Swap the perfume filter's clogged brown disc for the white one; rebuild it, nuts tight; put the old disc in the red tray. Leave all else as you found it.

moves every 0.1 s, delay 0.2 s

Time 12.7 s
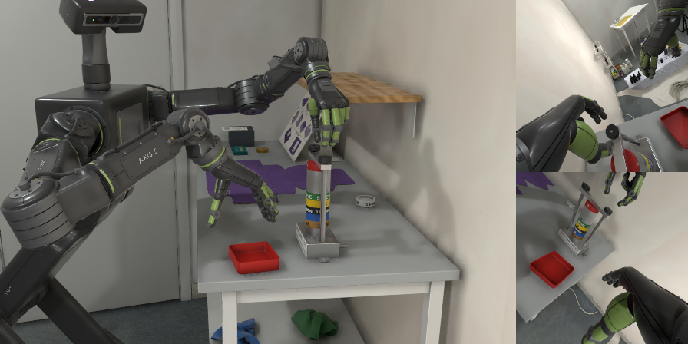C516 R491597513500600500592500539096t515488623i521606624m504606625r487607622l472604602e415572454 L537568565501600497467504594040t515481624i524426625m506426625r490460566l479461560e495554647

L503505496499500500500t500492499i500504499m500503499r500499498l500500498
L502512497t500497500i500502500m500501500r500499500l501500500e500504501
L501518499t500502500i500499500r500500501l500500501e500507504
L499517501t500504501i500498501l500500501e501510502
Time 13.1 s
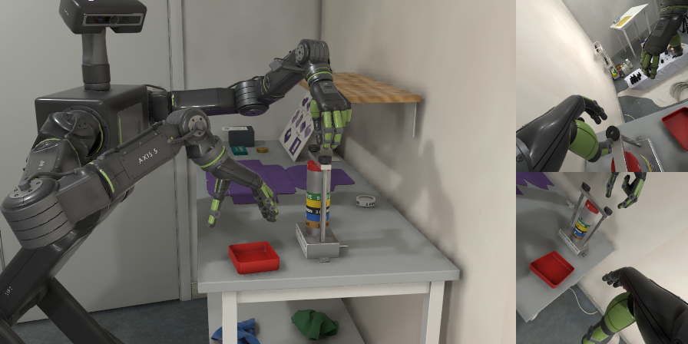C516 R491597513500600500592500539096t515488623i521606624m504606625r487607622l472604602e415572454 L538570563501600496467504594033t515476624i524428625m506428624r490460565l478461559e495555646

L499513502t500497500i500504500m500504500
L499506502t500496500
L499502501t500496500i500506500m500504500
Lt500497500i500505500m500504500
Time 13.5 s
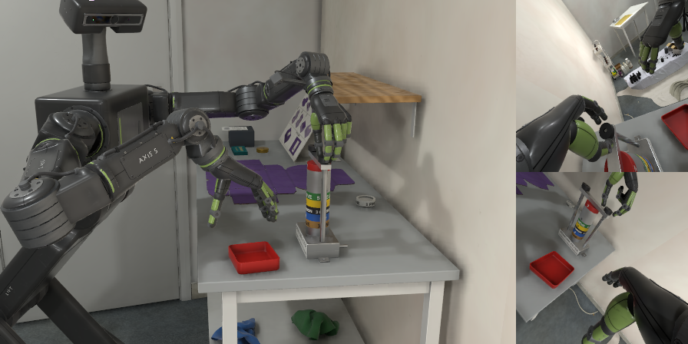C516 R491597513500600500592500539096t515488623i521606624m504606625r487607622l472604602e415572454 L538577563501600496467504594031t515476624i524430625m506430625r490460566l478461560e495559648

Lt500502500i500505500m500504500
Li500501500m500504500
Lt500492498i499503499m500502499r500500499l501500499
Lt501483496i499508497m500506497r500500497l501500497
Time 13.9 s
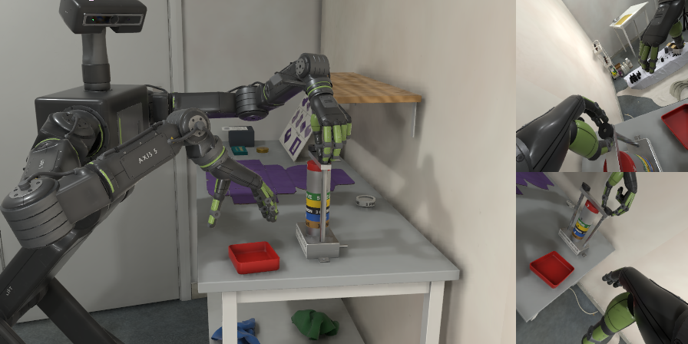C516 R491597513500600500592500539096t515488623i521606624m504606625r487607622l472604602e415572454 L538577563501600496467504594028t515476624i524434626m506433625r490460566l478461560e495559648

L499499502500496500500
L499499502500479500500m500506498r500500497l501500497
L499499501500461500500t502485496i499508498m500507498r500500497e499495506
L499499501500452500500t502484496r500500497l500500498
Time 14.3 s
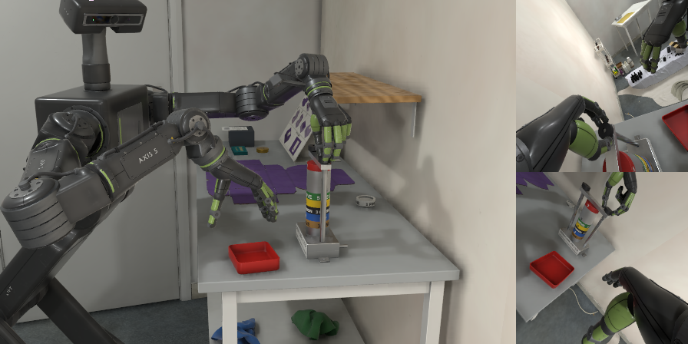C516 R491597513500600500592500539096t515488623i521606624m504606625r487607622l472604602e415572454 L538577563502600496454504589024t515474624i524435625m506434624r490460563l479461557e495558649

L499499501500447500500t502482496i498509498m500508497r500500497l500500498
L499499501500445500500t503480494i498511497m499510496r500500497l500500498
L499499501500443500500t503480494l500499498
L499500500500441501500r500499498l500499498e495478451
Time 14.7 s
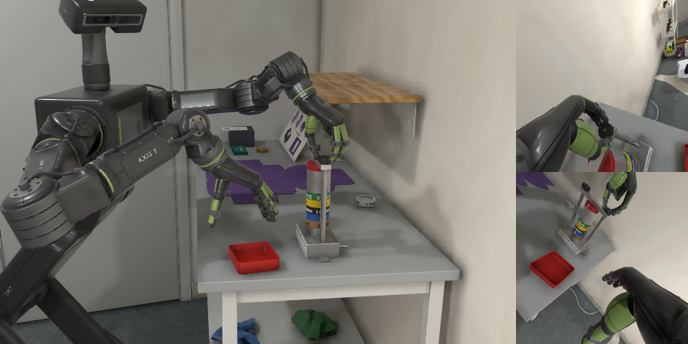C516 R491597513500600500592500539096t515488623i521606624m504606625r487607622l472604602e415572454 L538577563504600498409504542024t515473624i524434625m507434625r490460560l479461554e495554647

L499500500500441501500e488465446
L499499501500452500500e484464455
L498498502500475499500r499499499l500499499
hold
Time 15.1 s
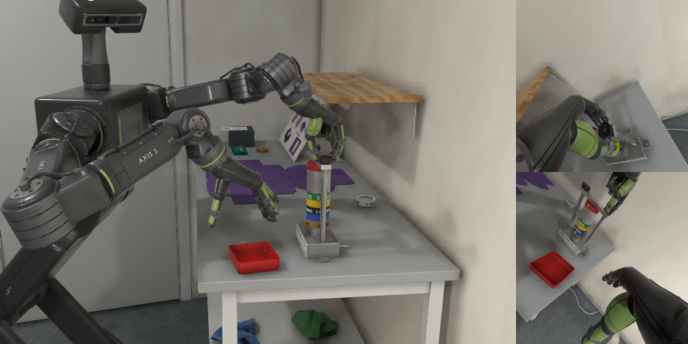C516 R491597513500600500592500539096t515488623i521606624m504606625r487607622l472604602e416572454 L538577563503600501409503459023t515473624i524435625m506434624r490459558l479460552e492544628

hold
Lr500498499
Lt501489497i499506498m500505498r500499500
L498499501t500499500i500501500m500501500r500501500e499498498
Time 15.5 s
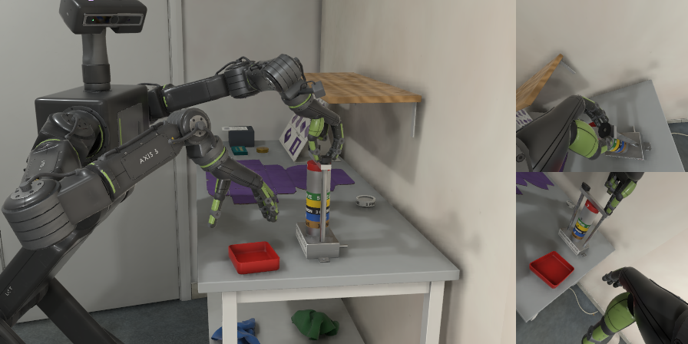C516 R491597513500600500592500539096t515488623i521606624m504606625r487607622l472604602e416573455 L538577563503600502415504447024t516473624i524435625m506434624r490459557l478459551e490539622

L494499504500506500500t499502500i500498500m500498500e499491510
L484499511500519500500t499504500i500496500m500496500e503490534
L479499517500528500500t499506500i499495500m500494500r500500502l500501501e505495549
L482499518500530501500i498499499m500495500r500502503l500501504e503499548
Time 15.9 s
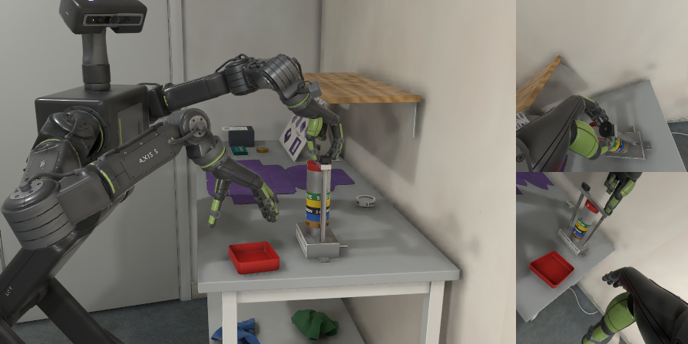C516 R491597512500600501592500539096t515488623i521606624m504606625r487607622l472604602e416572454 L537577564504600502412504453028t515474624i525430626m506432625r490459557l478459551e490537624

L485499511499523501500i497504499r500501505l500501503e502504533
L485499498499511500500l501501505e501503510
L487500487500503500500l501501504e500499491
L491499479i501501500m501500501r500500502l501501504
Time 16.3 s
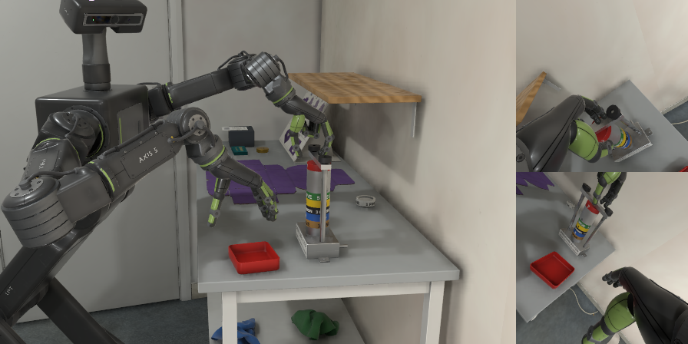C516 R491597513500600500592500539096t515488623i521606624m504606625r487607622l472604602e415572454 L530577570504600500401504488038t515479624i523426625m506427625r490460561l478460555e491536643

L497499473i502500500r500500502l500500502
L505499473r500500502
L510500478i502497501r500500502
L515501486i501499500m501494501
